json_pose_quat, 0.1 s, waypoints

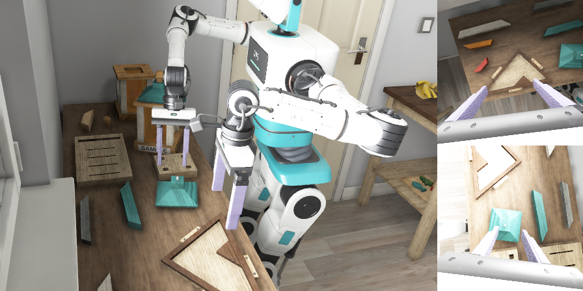R 421 136 123, 4 26 -97, 99 -15 1, 64. L 344 499 235, 6 0 -100, 2 -100 0, 128. Base. Camera 553 1229 816, -21 -84 -49, -98 20 8
{"right": {"position": [0.421, 0.136, 0.123], "rotation": [0.083, -0.751, -0.647, -0.101], "gripper": 0.064}, "left": {"position": [0.344, 0.499, 0.235], "rotation": [0.000, -0.999, -0.012, -0.029], "gripper": 0.128}, "base": [0.000, 0.000, 0.000]}

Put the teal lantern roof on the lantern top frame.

{"right": {"position": [0.405, 0.154, 0.111], "rotation": [0.082, -0.747, -0.651, -0.102]}, "left": {"rotation": [0.001, -1.000, -0.011, -0.025]}}
